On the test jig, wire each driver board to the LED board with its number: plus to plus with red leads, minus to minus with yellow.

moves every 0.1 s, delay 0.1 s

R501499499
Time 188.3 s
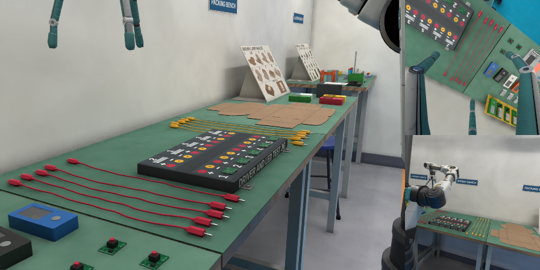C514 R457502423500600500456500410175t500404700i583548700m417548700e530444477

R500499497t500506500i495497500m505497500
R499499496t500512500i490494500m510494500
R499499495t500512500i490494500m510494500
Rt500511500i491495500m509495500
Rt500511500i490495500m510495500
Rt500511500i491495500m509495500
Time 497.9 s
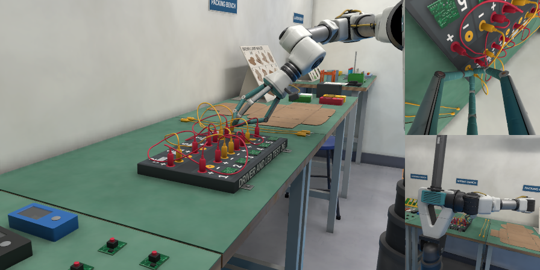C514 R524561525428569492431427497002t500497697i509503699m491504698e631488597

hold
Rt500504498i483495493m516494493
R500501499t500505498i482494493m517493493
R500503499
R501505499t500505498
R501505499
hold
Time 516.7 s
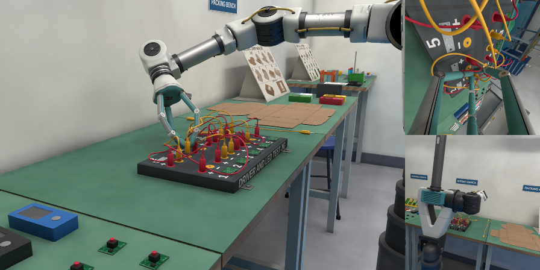C514 R490562469532567433525426438002t500497696i509502699m491503698e550490543

R500505499t500507497
R501505499t500507498m517492493
R501504499
Rt500506498
hold
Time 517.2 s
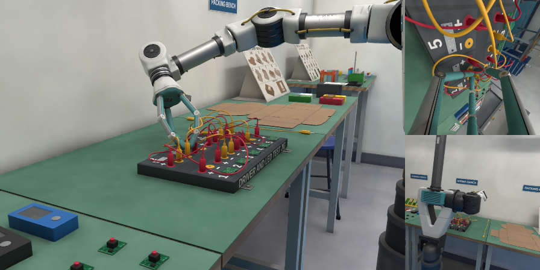C514 R489563469532567433525426438001t500499696i509504699m491504699e550491543

Ri482491493
hold
Ri483491493
R501500498t500501499i488494495m512494495
R502499498t500492502i498500499m502500499
R502497497t500486503i505504501m495504501
R502497497501500500500t500487503i506505501m494505501
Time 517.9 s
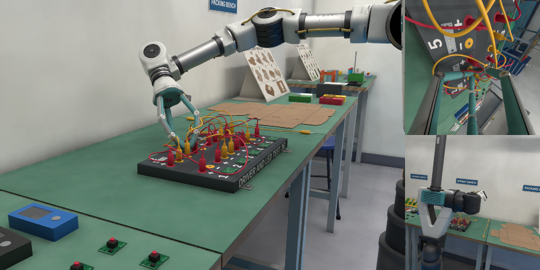C514 R490563469532567433525426438008t500491698i510504699m490505699e550491543

R502495496505500503500i506505501m494505501
R502495495510500505500i504504500m498502500
R503494495515500508500i502503500
R504495494517500508500
R504496494518500509500i499500500
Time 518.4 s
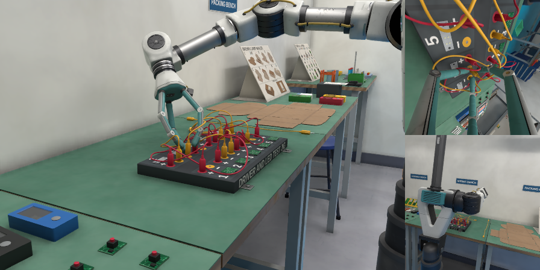C514 R490562468526581447531441425022t500484699i516510699m485508699e550480543

R503496493518500509500i499499500e500470490
R503496492518500509500i499498500e500471487
R504496492518500509500
R504495492519500509500
R504496492519500509500
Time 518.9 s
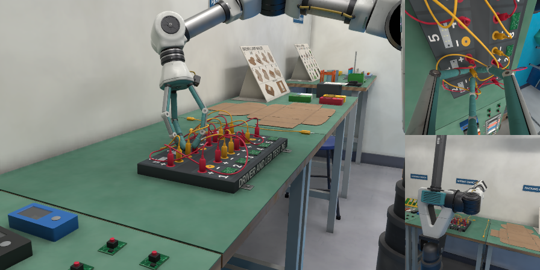C514 R490562467515594470537466413020t500484699i514508699m485508699e551465537

R504497492519500509500m501500501e499472472
R504498493518500509500t500503500i498499500m502499500e499478472
R504497493517500509500t500505500i496498500m504498500e500481475
R503497494515500507500t500505500i496498500m505498500e499486475
R502497496510500505500t500505500i496498500m504498500
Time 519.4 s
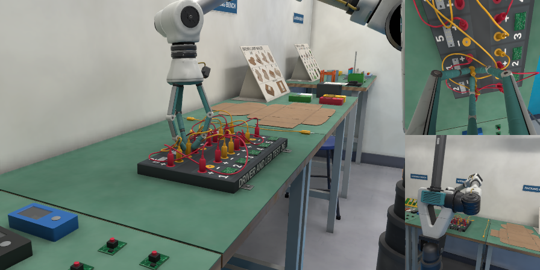C514 R491561466502600496539496408012t500488700i512506700m489506699e551453524

Rt500505500i500501500m504498500
Rt500501500i499500500m501500500
Rt500514494i481489492m518490492
Rt500525488i467481483m532482483
R501500499t500527487i465480481m534481481e498508506
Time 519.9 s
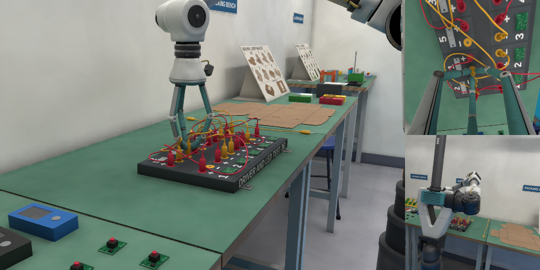C514 R491561466500600500539500408007t500492699i510506700m492505699e551452522

R501501499t500526488
R501503500
R501506500t500527488i464478480m535479480
R501508501t500530486i460476477m539477477
R501511501t500533484i456474473m543475473
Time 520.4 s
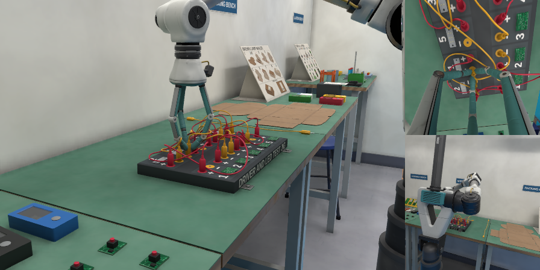C514 R491562466500600500539500408006t500493698i509506699m492505699e550454524

R501513501t500535482i454473471m545474471
R501514501
R501514501
R502512501
hold
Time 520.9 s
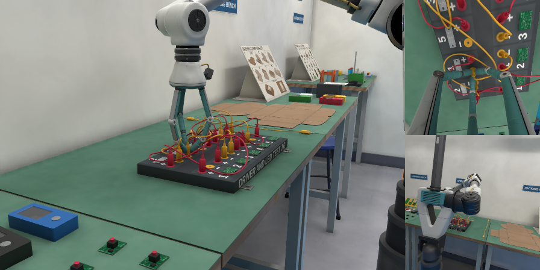C514 R490563466499600499539500408005t500494698i509507699m492505699e550455524

hold
R502506499t500530486i461475477m539477477
R502501498t500526488i465478480m535479480
R502498497t500524490i468479483m533481483
R502496497t500522491i470481485m530483485
R502495497t500521492i471482486m529484486
